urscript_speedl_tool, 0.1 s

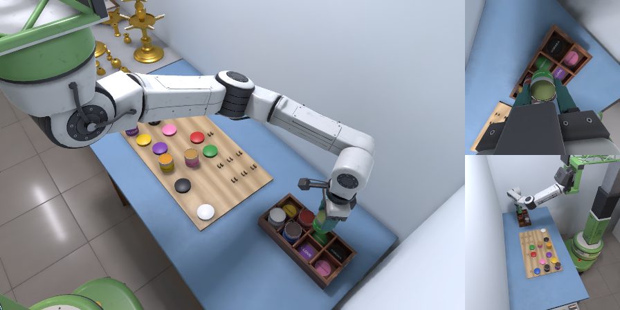R 278 786 414, -1 100 0, -8 0 -100, 49. Base. Camera 935, 2 78 63, 100 -3 0

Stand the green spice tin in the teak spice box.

speedl(in_tool([0.023, 0.010, 0.058, 0.00, 0.00, 0.00]), a=5)
rq_move(146)
set_base([0.000, 0.000, 0.00])
